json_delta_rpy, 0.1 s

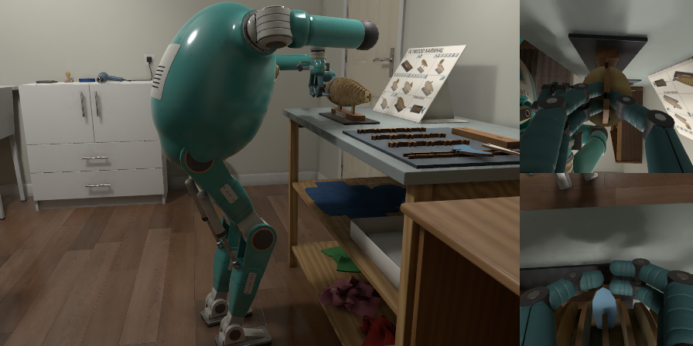R 408 91 877, 2 3 -100, 24 97 3, 6, tips 0 -12 129, 12 12 130, -12 10 129. L 518 166 905, -21 -86 -46, 97 -24 1, 0, tips 0 9 145, 12 -8 146, -12 -8 146. Base. Camera -480 -1473 1017, 37 90 -24, 92 -38 -1

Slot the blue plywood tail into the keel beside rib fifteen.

{"right": {"position": {"x": -0.6, "y": 0.3, "z": 0.1}, "grip": 0.06}}
